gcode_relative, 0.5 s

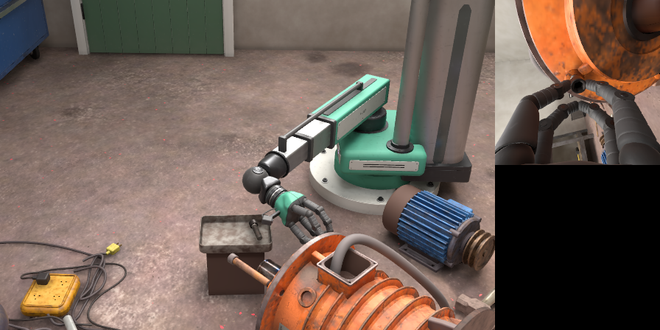R 239 741 295, -72 67 -19, 10 -17 -98, 16, tips 19 -15 145, 18 17 147, -18 6 144, -18 -4 143. Camera 349 1907 1184, 6 -86 -51, -100 -6 -1

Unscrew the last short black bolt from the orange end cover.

G91 G1 X9.0 Y3.7 Z-13.9 A40.2 B-41.0 C-1.7 S0.8
M100 (index) 1.0 -1.9 -2.0
